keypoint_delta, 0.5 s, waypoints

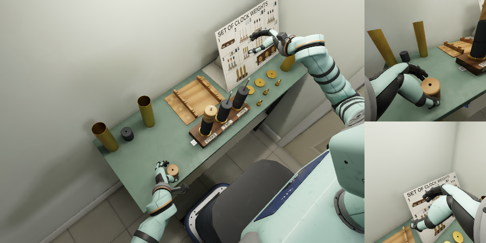R 263 544 594, -74 65 19, 25 0 97, 58, tips 12 4 104, 20 75 106, 5 75 105. L -25 810 200, 44 82 37, 65 0 -76, 55, tips 13 -5 105, 20 -74 106, 6 -73 105. Base. Camera 866, 2 89 46, 100 -2 0

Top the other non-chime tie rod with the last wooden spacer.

R500500500499500496501500504t500499500i500500499m500500500 L504510502479501522518500476t502474496i499515499m499516497 B500500500
